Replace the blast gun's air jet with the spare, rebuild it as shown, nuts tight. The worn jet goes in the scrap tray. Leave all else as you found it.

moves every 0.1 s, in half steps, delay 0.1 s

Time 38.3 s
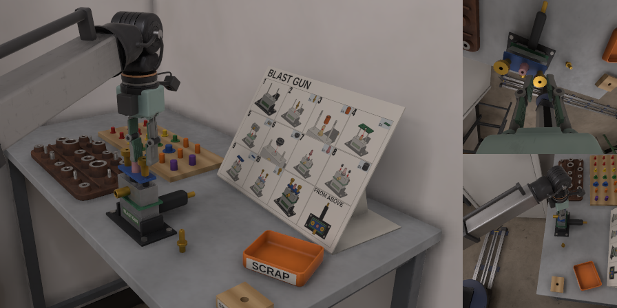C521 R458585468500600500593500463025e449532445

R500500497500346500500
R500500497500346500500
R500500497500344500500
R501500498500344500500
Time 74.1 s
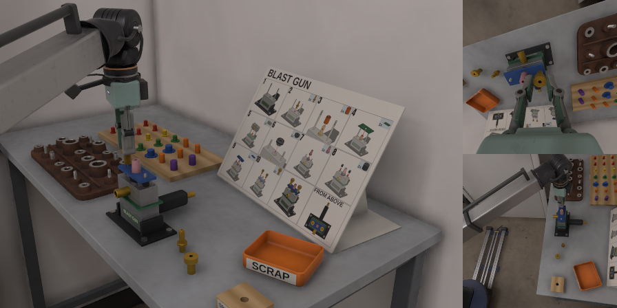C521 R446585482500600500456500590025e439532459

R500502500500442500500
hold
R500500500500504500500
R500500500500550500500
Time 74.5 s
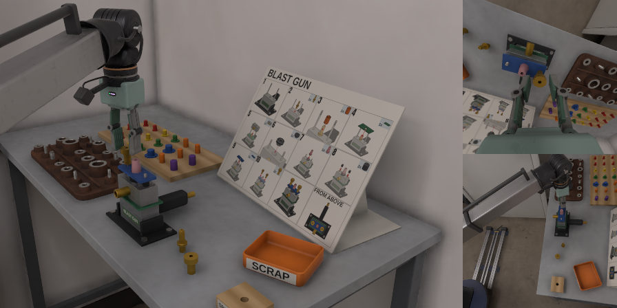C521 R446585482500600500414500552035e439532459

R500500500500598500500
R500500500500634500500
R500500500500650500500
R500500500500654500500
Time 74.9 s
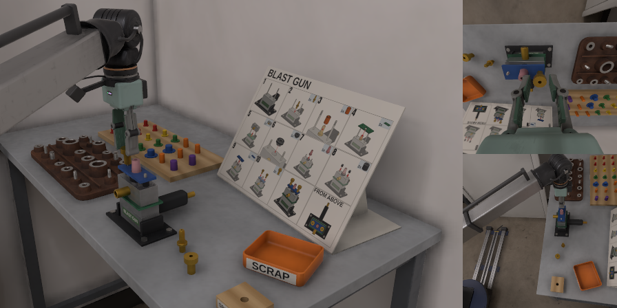C521 R446585482500600500444500583035e439532459

R500500500500654500500
R500500500500654500500
R500500500500654500500
R500500500500654500500
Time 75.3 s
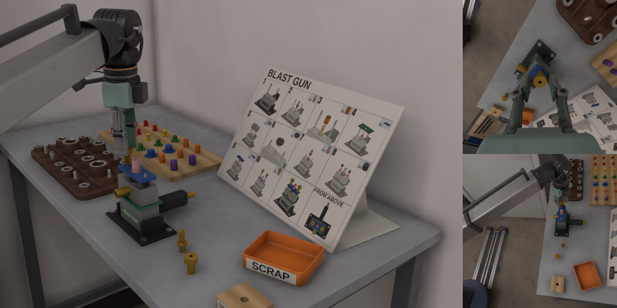C521 R446585482500600500529500596035e439532459

R500500500500654500500
R500500500500654500500
R500500500500654500500
R500500500500654500500
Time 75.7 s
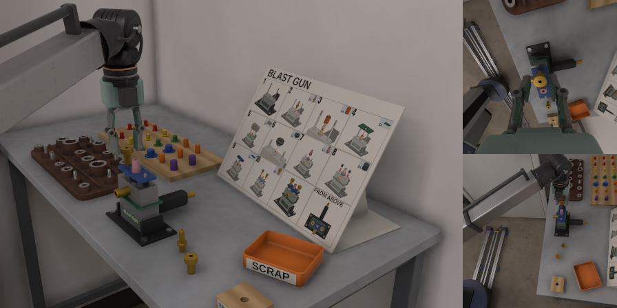C521 R446585482500600500592500538035e439532459

R500500500500656500500
R500500500500656500500
R500500500500654500500
R500500500502654501500
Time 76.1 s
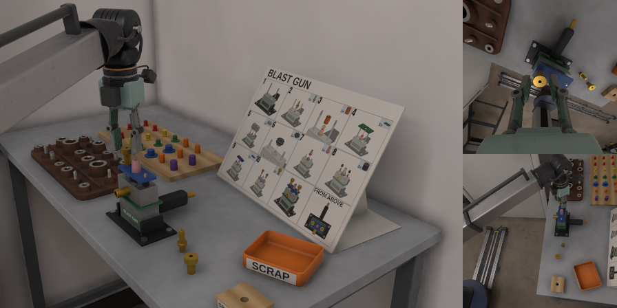C521 R446585482500600500588500452035e439532459

R500500500502654501500
R500500500502654501500
R500500500500654500500
R500500500500654500500
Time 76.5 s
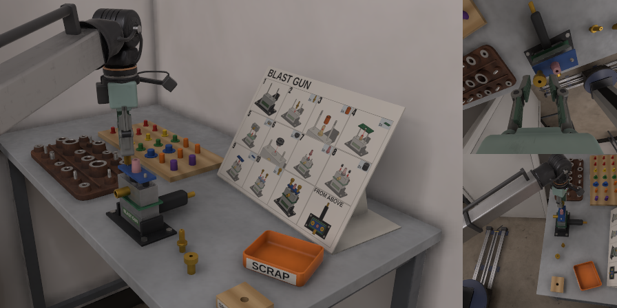C521 R446585482500600500518500402035e439532458

R500500500500654500500
R500500500500654500500
R500500500500656500500
R500500500502656501500
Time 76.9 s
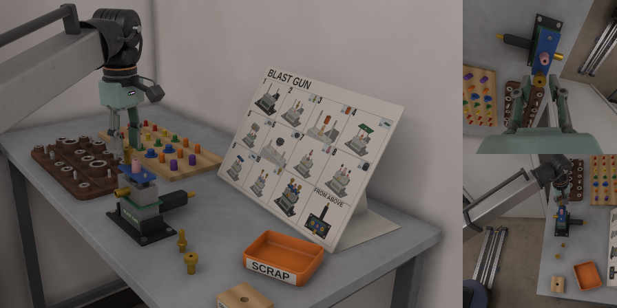C521 R446585482500600500435500424035e439532459

R500500500502646501500
R500500500502604501500
R500500500500556500500
hold
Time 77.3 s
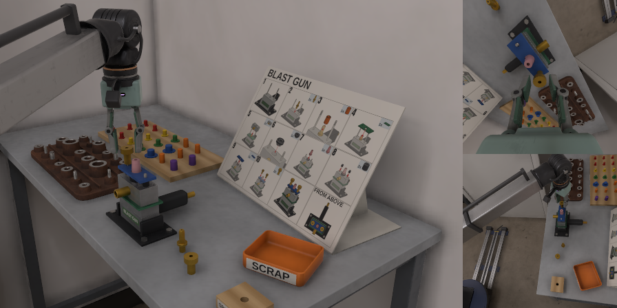C521 R446585482500600500400500497035e439532458

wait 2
R500500500500500500500
hold
R500500500500500500465
hold
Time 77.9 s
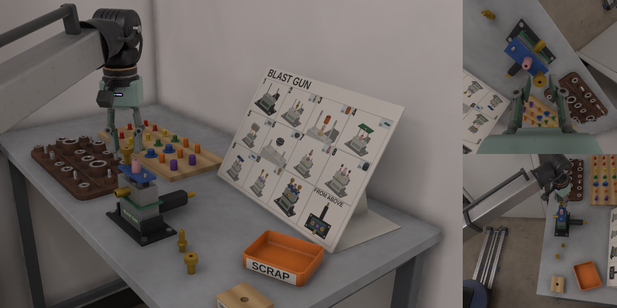C521 R446585482500600500400500505035e439532458

hold
hold
hold
hold
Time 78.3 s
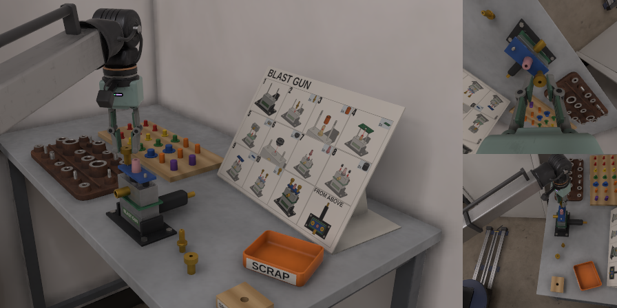C521 R446585482500600500400500505025e439532459

R500500500500474500500
R500500500500426500500
R500500500500382500500
R500500500500356500500
R498500499500348500500
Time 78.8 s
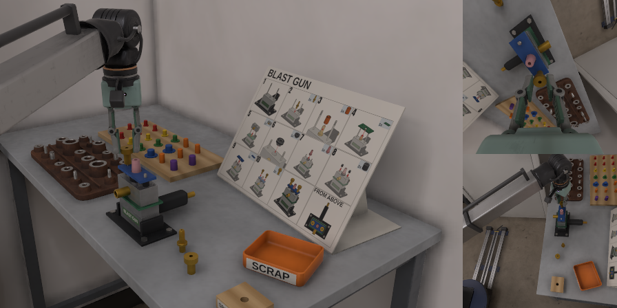C521 R447585482500600500404500473025e439532458

R498500499500346500500
R498500499498346499500
R498500499498346499500
R498500499498346499500
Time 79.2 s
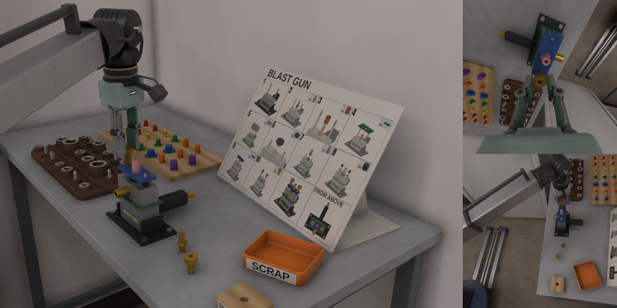C521 R447585482500600500459500409025e439532458

R498500499500346500500
R498500499500344500500
R498500499500344500500
R498500499500344500500
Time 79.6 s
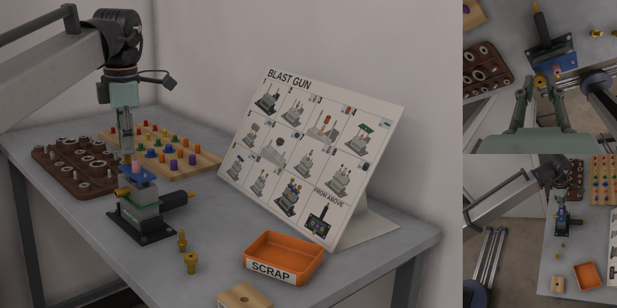C521 R447585482500600500545500411025e439532458

R498500499498346499500
R498500499498346499500
R498500499498346499500
R500500497500346500500
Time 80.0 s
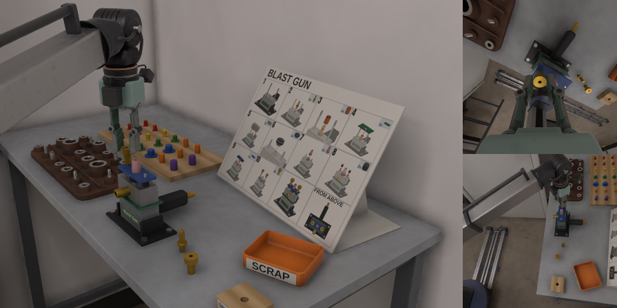C521 R447585482500600500598500479025e439532459

R500500497500346500500
R500500497500346500500
R498500499498346499500
R498500499498344499500
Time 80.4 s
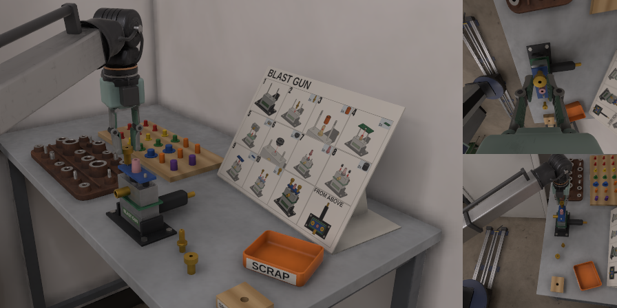C521 R446585482500600500578500563025e439532459

R498500499501344498500
R500500497500344500500
R501500498500346500500
R501498498500346500500
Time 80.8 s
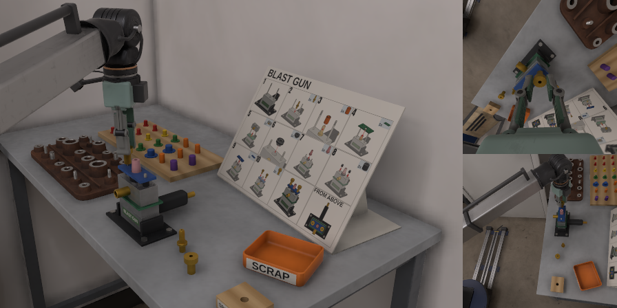C521 R446585482500600500500500600025e439532459

R500498500500346500500
R500494500500372500500
R500492500500420500500
R500490500
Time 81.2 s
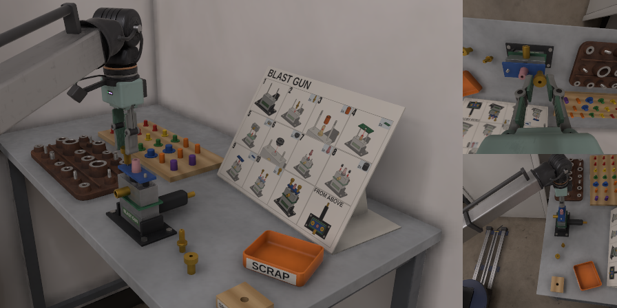C521 R446585482500600500424500565025e439532459

R500494500500490500500
R500496500
hold
hold
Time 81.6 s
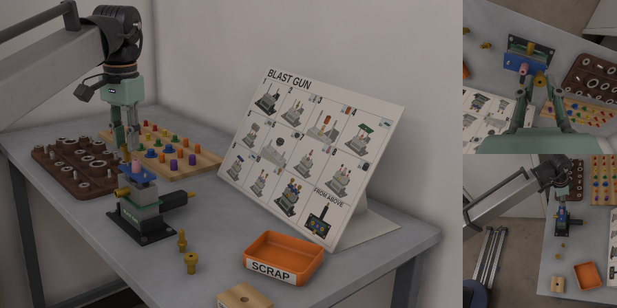C521 R446584482500600500414500552025e439531459

R500484500500518500500
R501470498500540500500
R505454496500564500500
R514450488500578500500
R536464472500586500500
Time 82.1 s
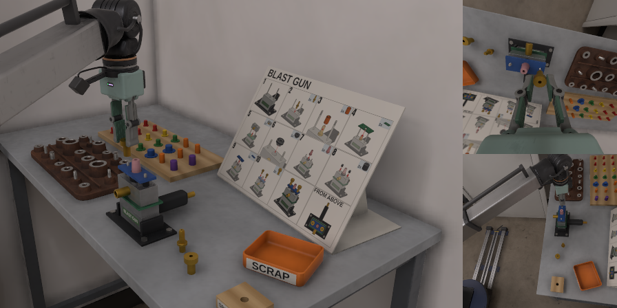C521 R447580482500600500425500566025e439527459

R559486452500590500500
R586514432500592500500
R602536419500592500500
R608558414500592500500
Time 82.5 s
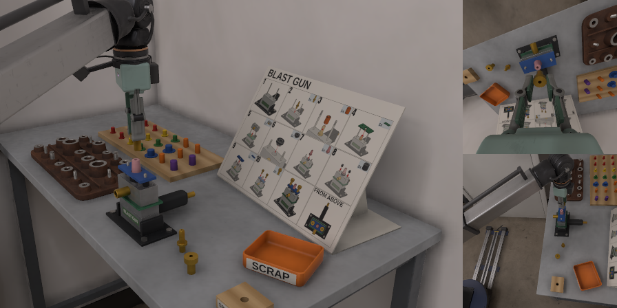C521 R455576475500600500467500594025e446524452

R607574415500592500500
R602588419500592500500
R599596422500592500500
R594596426500590500500
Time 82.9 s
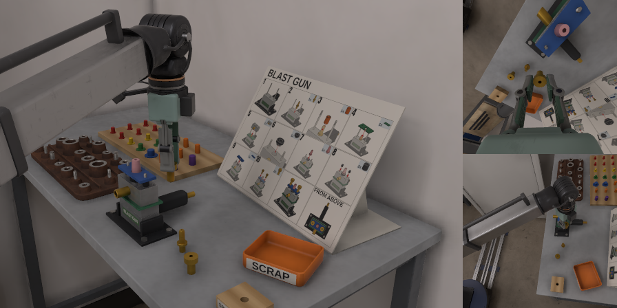C521 R473587461500600500520500598025e462534439

R585596431498590499500
R568592446498590499500
R547588461498588499500
R527576478501570498500
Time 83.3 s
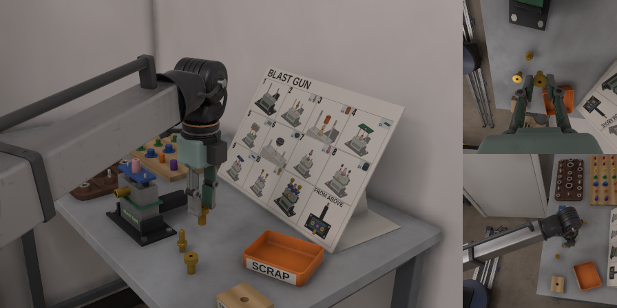C521 R487603450500600500567500575025e475549428

R513562490501546498500
R505544496500524500500
R501528498
R500514500500502500500
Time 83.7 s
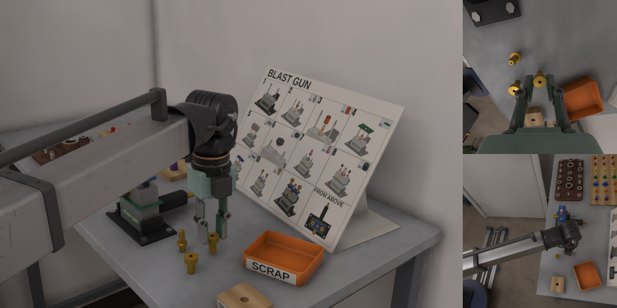C521 R491615447500600500587500549025e478559425

hold
hold
hold
R500502500500500500514
hold
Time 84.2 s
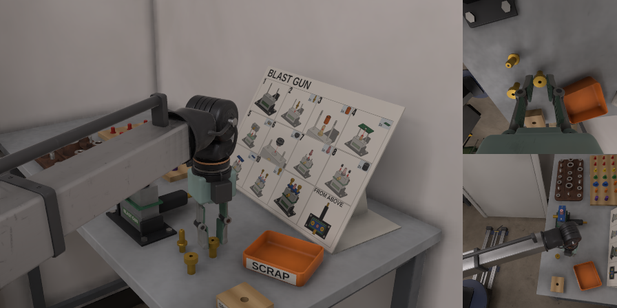C521 R491617447500600500588500548025e478561425

hold
hold
hold
hold
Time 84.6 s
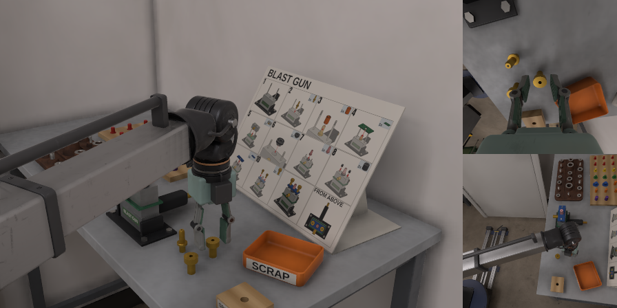C521 R491617447500600500588500548039e478561425

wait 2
R500486500
R499470502
R495446504500498500500
R487430510500496500517
R463418525500492500500
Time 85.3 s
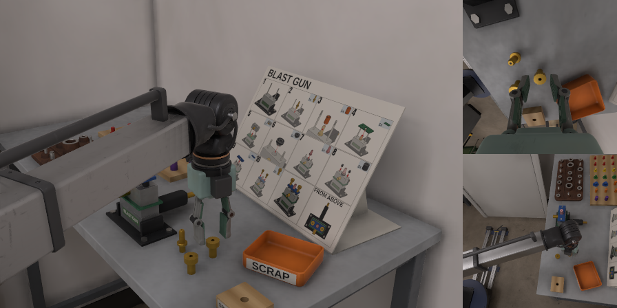C521 R491613447500600500588500548039e478557425

R439412544500490500500
R413410562500490500500
R398412575500490500500
R391414581500490500500
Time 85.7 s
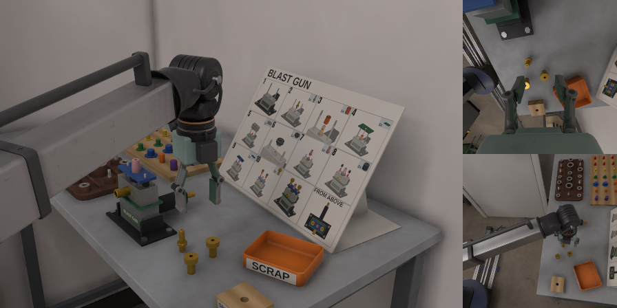C521 R482599453500600500585499553056e470544431

R388420581499490502500
R391426578499490502500
R397440573499490502500
R418464558500490500500
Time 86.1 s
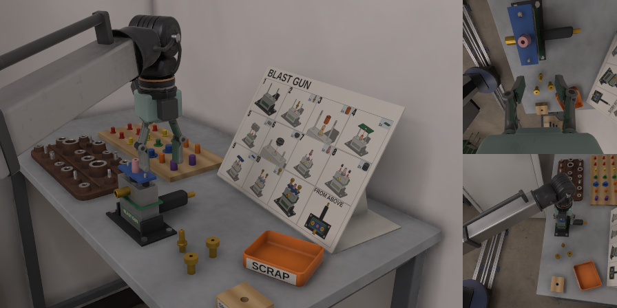C521 R464585466500600500582500557056e454532444

R440490542500490500500
R467516523
R486530512502496501500
R496526505
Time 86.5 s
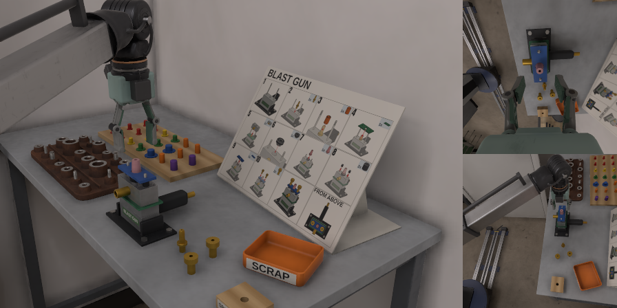C521 R452581475500600500579500562056e444528452

R499518502
hold
hold
hold
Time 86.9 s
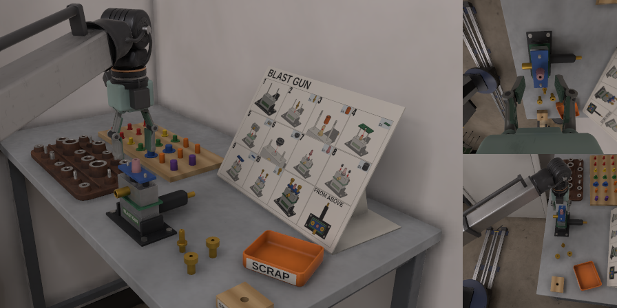C521 R452584475500600500578500562056e444532452

hold
R500508500
R502520501
R502540501
R502556501
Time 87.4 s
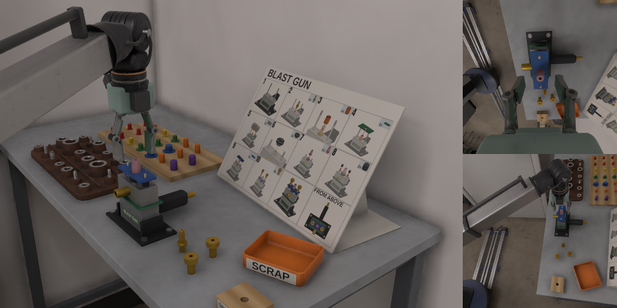C521 R452586475500600500578500562056e444533452

R501566498
R500564500
R500548500
R500532500
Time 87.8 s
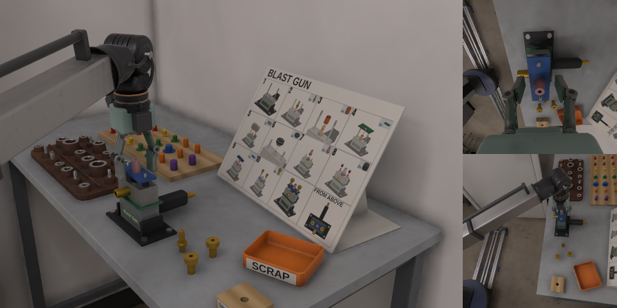C521 R452597475500600500578500562056e444542452

R500516500
hold
R500502500
R500500500500500500460
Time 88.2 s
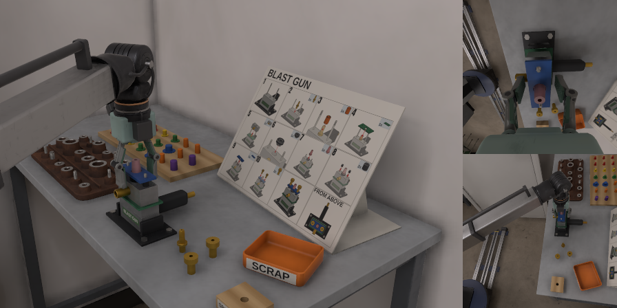C521 R452600475500600500578500562056e444545452

R500500500500500500460
R500500500500500500460
R500500500500500500460
R500500500500500500490
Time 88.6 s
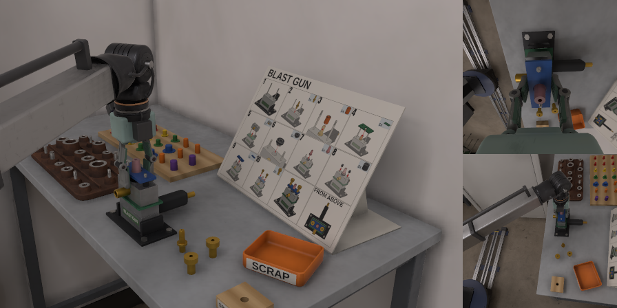C521 R452600475500600500578500562040e444545452

R500500500500500500490
R500500500500500500490
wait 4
R500494500
R500484500
R500468500
R500450500
R500428500
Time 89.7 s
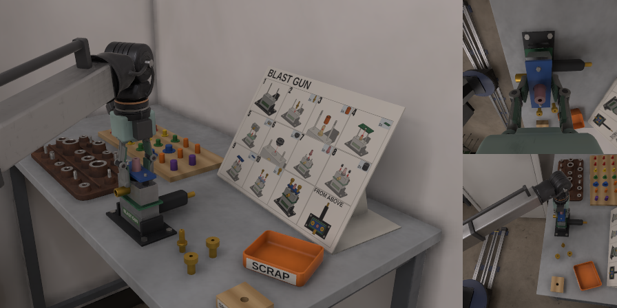C521 R452598475500600500578500562040e444544451

R501412498
R501410498
R508418499
R524442498
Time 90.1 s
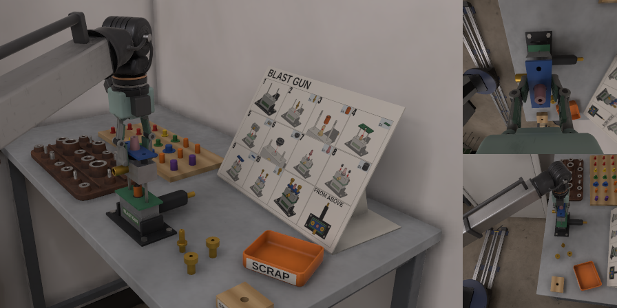C521 R452586475500600500578500562040e444533452

R544462495
R572484492
R593506490
R606532490
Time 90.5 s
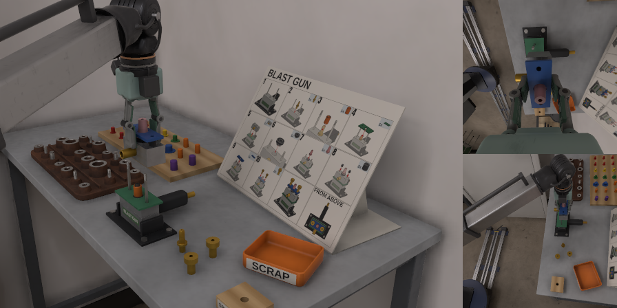C521 R458579475500600500578500562040e449526451

R607554488
R601578489
R593592490
R580600490
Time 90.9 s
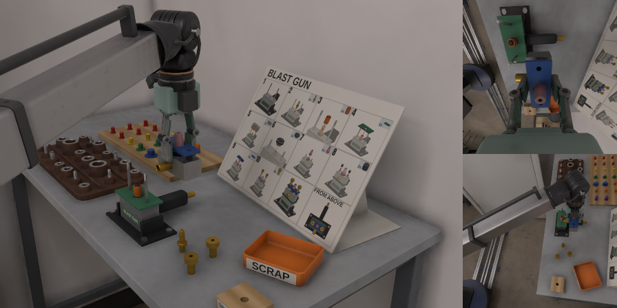C521 R476587473500600500578500562040e466533450

R569600492
R548596493498498499500
R531588496
R514572498
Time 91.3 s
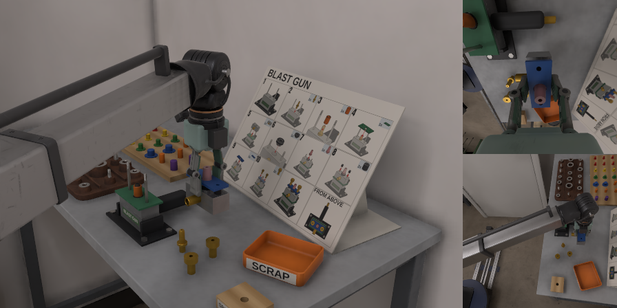C521 R488604472500600500578500563040e477549449

R506552499
R501532498
R500518500
hold
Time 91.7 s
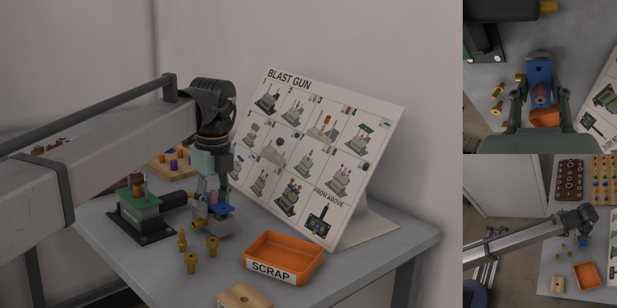C521 R490615472500600500578500563040e478559450

R498500499
hold
hold
R500502500500500500516
hold
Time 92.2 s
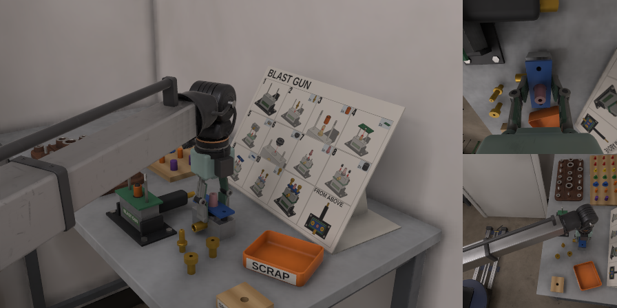C521 R490616472500600500578500563040e478560449

hold
hold
hold
hold
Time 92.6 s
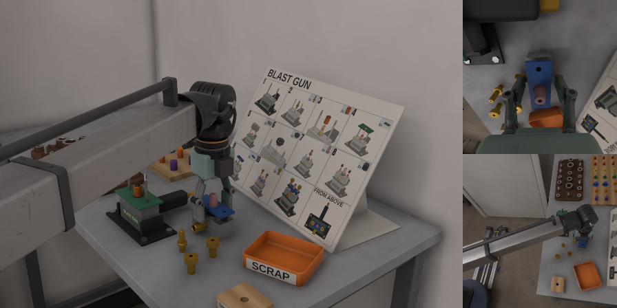C521 R490616472500600500578500563056e478560449

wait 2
R500486500
R500470500
R498438499
R498416499500502500500
R492408501500508500500
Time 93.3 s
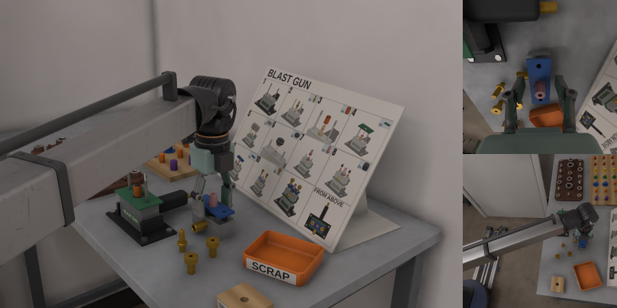C521 R490612472500600500578500563056e478557449

R479416501500516500475
R448424506500524500500
R414428508499528502500
R386430511500530500500
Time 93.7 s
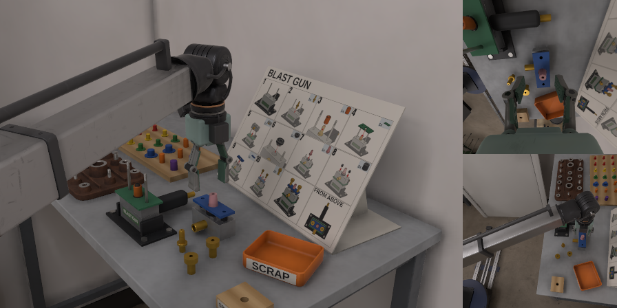C521 R487598472500600500582500557053e475544450

R370436512500532500500
R368448512500532500500
R373460512500532500500
R400484509499530502500
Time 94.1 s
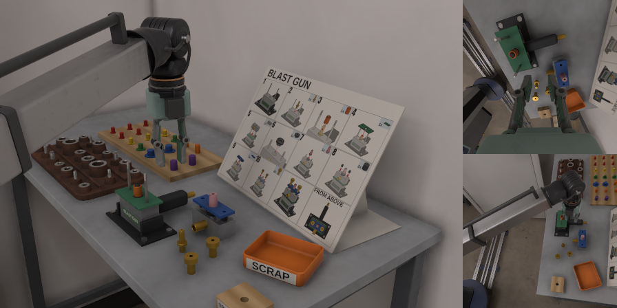C521 R467587474501600500591499541031e457534451

R428506508499530502500
R461524505499522502500
R483532502
R494526501
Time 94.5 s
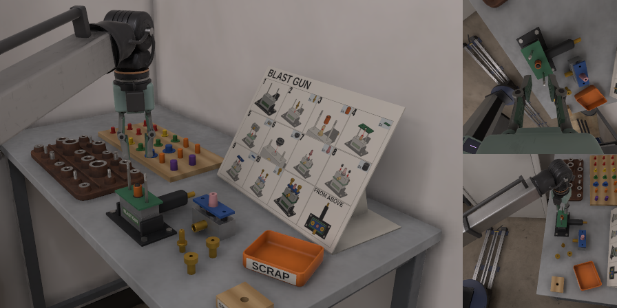C521 R453586475500600500597500525031e444533452

R500518500
hold
hold
hold
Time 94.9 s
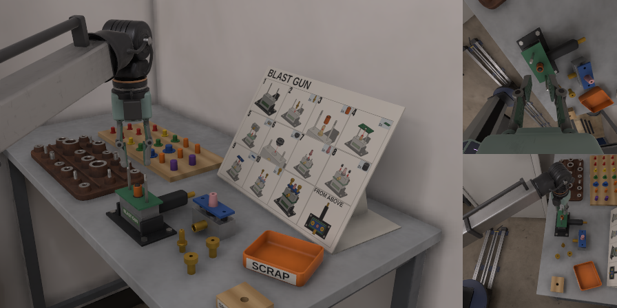C521 R452590475500600500597500524031e444536452

hold
R500508500
R500520500
R500540500
R500556500
